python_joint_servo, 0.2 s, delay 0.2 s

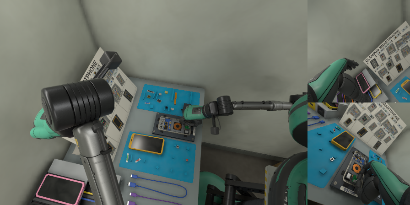R joints -25 42 3 135 24 -65 26, 354 -264 876, 0 1 -100, 100 6 0, 0, tips 18 38 106, 20 52 108, 6 45 63, -10 42 56, -22 41 51. L joints 90 9 -46 70 39 -103 39, 603 40 1253, 0 0 -100, -100 0 0, 96, tips 15 12 123, 21 -106 124, 4 -106 125, -13 -107 122, -28 -104 102. Torso joints 323. Base. Camera 377 127 1617, 20 -51 -84, -94 -35 -1
right.servo_j([-0.439, 0.729, 0.059, 2.364, 0.410, -1.138, 0.449])
right.gripper.move(0.000)
right.move_thumb(0.018, 0.038, 0.106)
right.move_index(0.020, 0.052, 0.108)
right.move_middle(0.006, 0.045, 0.063)
right.move_ring(-0.010, 0.042, 0.056)
right.move_little(-0.022, 0.041, 0.051)
left.servo_j([1.568, 0.152, -0.796, 1.222, 0.684, -1.795, 0.679])
left.gripper.move(0.096)
left.move_thumb(0.015, 0.012, 0.123)
left.move_index(0.021, -0.106, 0.124)
left.move_middle(0.004, -0.106, 0.125)
left.move_ring(-0.013, -0.107, 0.122)
left.move_little(-0.028, -0.104, 0.102)
torso.move(0.323)
base.move(0.000, 0.000, 0.000)

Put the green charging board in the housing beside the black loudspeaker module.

right.servo_j([-0.442, 0.726, 0.055, 2.357, 0.402, -1.128, 0.447])
right.move_thumb(0.019, 0.049, 0.099)
right.move_index(0.021, 0.041, 0.101)
right.move_middle(0.006, 0.044, 0.063)
right.move_ring(-0.011, 0.042, 0.056)
